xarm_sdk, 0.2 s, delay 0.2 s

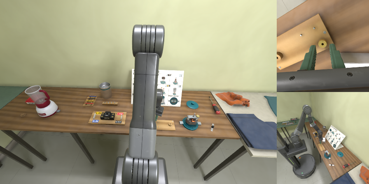R 439 -88 53, 0 0 -100, 39 92 0, 27. Base. Camera -83 3 738, 76 3 -64, 4 -100 0
arm.set_servo_cartesian([438.5, -87.6, 52.7, -179.7, -0.1, 157.2])
arm.set_gripper_position(207)
base.move(0.0, 0.0, 0.0)

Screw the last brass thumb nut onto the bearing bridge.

arm.set_servo_cartesian([438.2, -87.9, 35.3, -180.4, 0.1, 156.7])
